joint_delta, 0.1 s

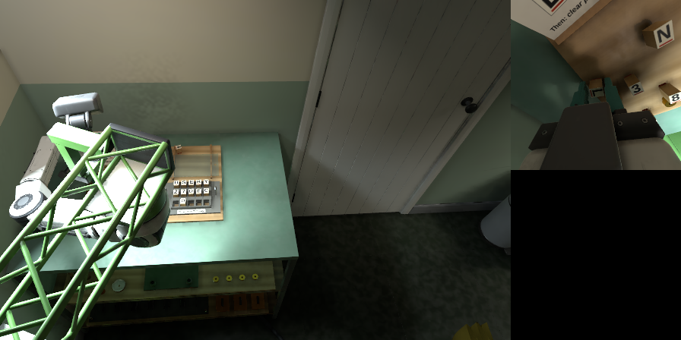R joints -100 73 95 73 -74 -81 25, 606 465 47, -1 0 -100, 0 -100 0, 33. Torso joints 500. Base. Camera -30 -364 1266, 59 14 -79, 31 -95 6

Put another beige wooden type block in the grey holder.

R498500500504502502498467 B500500500
